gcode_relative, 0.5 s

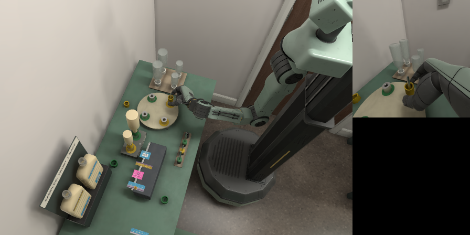R 536 5 93, 66 1 -75, 4 -100 2, 25, tips 20 26 148, 20 87 150, 8 53 85, -13 50 76. Base. Camera 375 775 1361, 7 -46 -88, -97 -25 5

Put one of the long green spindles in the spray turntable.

G91 G1 X-44.1 Y27.1 Z19.3 A0.4 B-0.9 C1.2 S30.1
M100 (thumb) -0.1 -1.6 0.0
M100 (index) -0.3 2.1 0.0
M100 (middle) 0.0 -0.4 1.1
M100 (ring) 0.0 -0.8 1.0
